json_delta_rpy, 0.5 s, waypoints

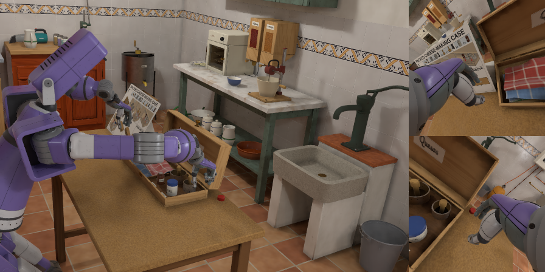R 630 -186 114, -1 7 -100, 99 15 0, 52, tips 15 13 124, 24 80 126, 6 81 126, -10 40 66. L 515 393 173, 0 0 -100, -92 -40 0, 36, tips 15 -21 124, 21 -72 126, 4 -72 126, -12 -73 121. Base. Camera -152 -1452 877, 49 80 -35, 86 -50 8

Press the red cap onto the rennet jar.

{"right": {"position": {"x": 93.0, "y": -7.9, "z": -33.9}, "rotation": {"roll": 2.7, "pitch": 0.5, "yaw": -7.9}, "thumb": {"thumb_x": 0.0, "thumb_y": 0.1, "thumb_z": 0.0}, "index": {"index_x": 0.0, "index_y": -0.1, "index_z": 0.0}, "middle": {"middle_x": 0.0, "middle_y": -0.1, "middle_z": 0.0}, "ring": {"ring_x": 0.0, "ring_y": 0.0, "ring_z": 0.1}}, "left": {"position": {"x": 0.4, "y": 0.3, "z": -0.5}, "grip": 0.37, "thumb": {"thumb_x": -0.1, "thumb_y": 0.3, "thumb_z": 0.0}, "index": {"index_x": 0.5, "index_y": 0.1, "index_z": 0.0}, "ring": {"ring_x": -0.4, "ring_y": 0.7, "ring_z": 0.4}}}
